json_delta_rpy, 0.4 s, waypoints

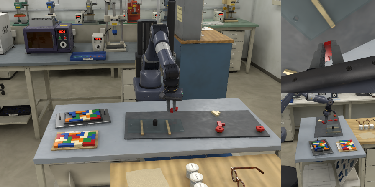R 608 33 79, -21 9 -97, -39 -92 0, 16. Base. Camera 1923 -259 716, -92 9 -38, 10 99 0

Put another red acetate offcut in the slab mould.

{"arm": {"position": {"x": -28.9, "y": -123.5, "z": -0.2}, "rotation": {"roll": -0.2, "pitch": 0.3, "yaw": 33.1}, "grip": 0.11}, "base": {"forward": -0.1, "left": 0.2, "turn_left": 0.0}}
